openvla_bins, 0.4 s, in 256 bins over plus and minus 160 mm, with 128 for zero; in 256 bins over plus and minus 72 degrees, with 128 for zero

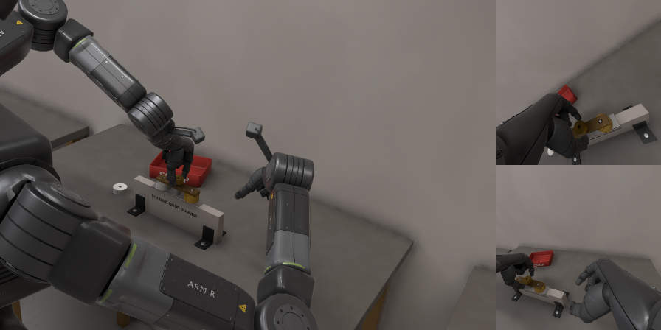R -3 52 1170, -63 43 64, 54 -35 77, 20, tips 15 23 124, 15 70 126, 6 44 74, -10 40 66, -21 39 60. L -162 30 1307, -10 87 47, -41 40 -82, 19, tips 14 -23 124, 16 -70 125, 7 -44 72, -10 -39 63, -21 -39 57. Base. Camera 787, 10 -88 -47

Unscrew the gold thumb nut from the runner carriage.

128 128 128 128 128 128 53 128 128 128 128 128 128 128 128 128 128 128 128 128 128 128 128 129 127 120 189 161 33 129 124 128 128 132 128 128 128 129 128 127 130 128 128 128 128 128 128
